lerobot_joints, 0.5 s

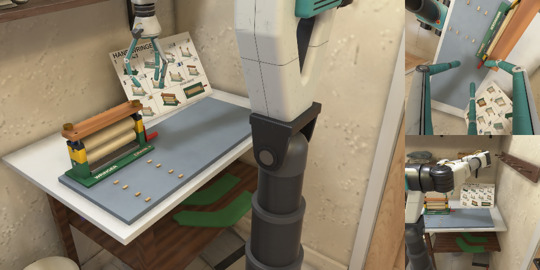R joints 100 41 -107 115 92 -77 76, 529 -130 269, 0 0 -100, 100 -6 0, 69, tips 0 -41 199, 35 21 200, -35 21 199. Torso joints 505. Base. Camera -306 624 706, 56 -67 -49, -77 -63 -3
{"j1.pos": 100.0, "j2.pos": 40.8, "j3.pos": -107.1, "j4.pos": 115.0, "j5.pos": 92.3, "j6.pos": -77.2, "j7.pos": 76.5, "grip.pos": 40, "thumb_x.pos": 0.0, "thumb_y.pos": -41.2, "thumb_z.pos": 199.2, "index_x.pos": 35.5, "index_y.pos": 20.8, "index_z.pos": 199.6, "middle_x.pos": -35.3, "middle_y.pos": 20.6, "middle_z.pos": 199.3, "t1.pos": 505.3, "forward.pos": 0.0, "left.pos": 0.0, "turn_left.pos": 0.0}

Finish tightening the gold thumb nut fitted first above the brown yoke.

{"j1.pos": 102.2, "j2.pos": 47.5, "j3.pos": -107.8, "j4.pos": 125.4, "j5.pos": 91.9, "j6.pos": -78.3, "j7.pos": 80.1, "grip.pos": 40, "thumb_x.pos": 0.0, "thumb_y.pos": -41.9, "thumb_z.pos": 199.2, "index_x.pos": 35.8, "index_y.pos": 21.0, "index_z.pos": 199.6, "middle_x.pos": -35.4, "middle_y.pos": 21.0, "middle_z.pos": 199.3, "t1.pos": 507.2, "forward.pos": -0.1, "left.pos": 0.2, "turn_left.pos": 0.0}
